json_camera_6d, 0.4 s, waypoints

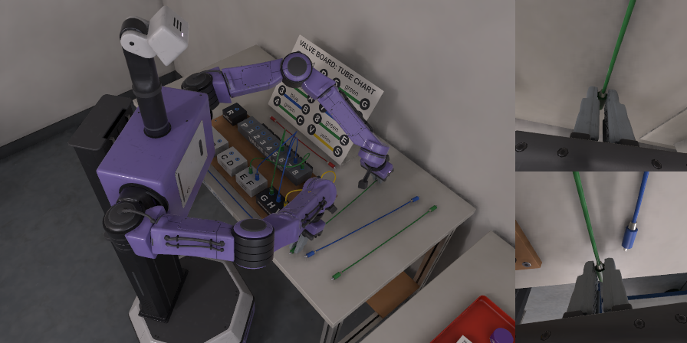R 117 225 1375, -26 80 53, 69 54 -48, 11. L 411 19 1546, 31 39 87, -69 -53 48, 11. Base. Camera 2045, -2 -65 -76
{"right": {"position": [0.117, 0.225, 1.375], "rotation": [0.679, -0.241, 0.693, 0.686, 0.544, -0.483], "gripper": 0.011}, "left": {"position": [0.411, 0.019, 1.546], "rotation": [-0.651, 0.752, -0.108, -0.695, -0.532, 0.484], "gripper": 0.011}, "base": [0.000, 0.000, 0.000]}

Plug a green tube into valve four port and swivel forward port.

{"right": {"position": [0.129, 0.104, 1.257], "rotation": [0.763, -0.519, 0.386, 0.645, 0.570, -0.508], "gripper": 0.000}, "left": {"position": [0.407, -0.069, 1.400], "rotation": [-0.582, 0.698, -0.417, -0.807, -0.436, 0.398], "gripper": 0.000}, "base": [0.000, 0.000, 0.000]}
